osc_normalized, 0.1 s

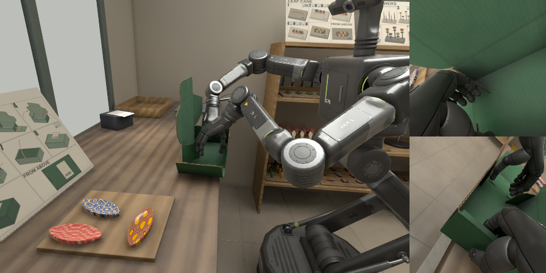R 528 -100 805, 0 0 -100, -3 100 0, 3, tips 15 40 123, 18 58 124, 3 57 125, -12 57 121, -28 56 109. L 533 93 828, -1 1 -100, -99 -17 1, 59, tips 15 -9 124, 21 -85 125, 4 -81 125, -13 -82 122, -27 -84 109. Base. Camera 506 849 1167, 6 -93 -35, -100 -8 4

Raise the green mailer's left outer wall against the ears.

[0.000, 0.000, 0.000, 0.000, 0.000, 0.000, 1.00, 0.000, 0.000, 0.000, 0.000, 0.000, 0.000, 0.000, 0.000, 0.000, 0.000, 0.000, 0.000, 0.000, 0.000, 0.000, -0.001, 0.015, 0.000, 0.002, 0.000, 0.019, -0.34, 0.000, 0.000, 0.000, 0.000, 0.000, 0.000, 0.000, 0.000, 0.000, 0.000, 0.000, 0.000, 0.000, 0.000, 0.000, 0.000, 0.000, 0.000]
